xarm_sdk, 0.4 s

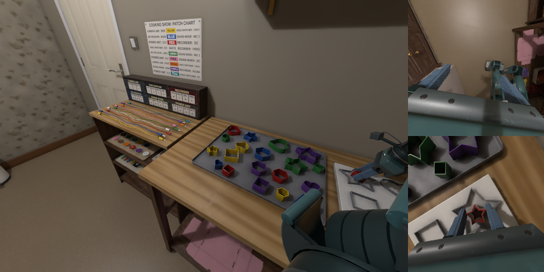R 130 -762 40, 38 5 -92, 13 -99 0, 43. L 332 434 296, 0 0 -100, 0 -100 0, 110. Base. Head -32 33. Camera 105 -47 473, 71 -44 -55, -53 -85 0
right.set_servo_cartesian([130.4, -762.2, 40.4, 179.8, -22.6, 7.8])
right.set_gripper_position(331)
left.set_servo_cartesian([332.4, 434.2, 295.9, 180.0, 0.0, 0.1])
left.set_gripper_position(850)
base.move(0.0, 0.0, 0.0)
head.move(-32.0, 33.1)

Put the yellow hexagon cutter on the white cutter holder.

right.set_servo_cartesian([130.4, -762.2, 45.9, 179.8, -22.6, 7.8])
right.set_gripper_position(435)
base.move(0.0, 0.1, 0.0)
